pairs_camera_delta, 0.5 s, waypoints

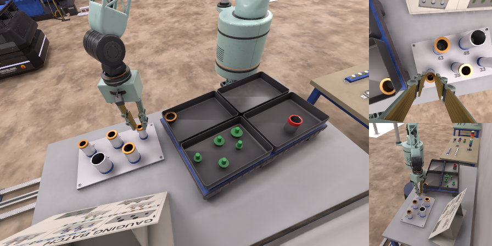R -198 5 742, 8 64 76, -100 4 7, 34. Base. Camera 666, -7 -64 -77

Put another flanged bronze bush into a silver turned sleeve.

position x=+0 y=+1 z=+2 rotation rx=+0.0 ry=+0.0 rz=+0.0 grip=+15 | base forward=+0 left=+0 turn_left=+0.0
